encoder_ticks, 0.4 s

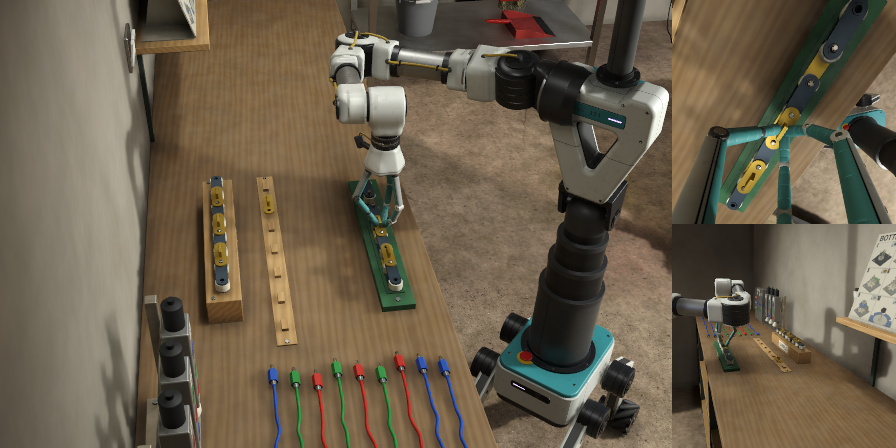R joints 81 79 -66 120 -88 100 84, 398 -327 57, 1 0 -100, -72 69 -1, 1, tips 0 -11 197, 4 3 197, -4 3 197. Torso joints 274. Base. Camera 1628 475 1185, -63 -48 -61, -60 80 0
2972,2952,1299,3415,1047,3181,3002,1,0,-11,197,4,3,197,-4,3,197,274,0,0,2048

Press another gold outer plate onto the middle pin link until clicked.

2973,2954,1302,3420,1050,3184,3006,9,0,3,193,-13,-7,189,13,-8,190,274,0,0,2048
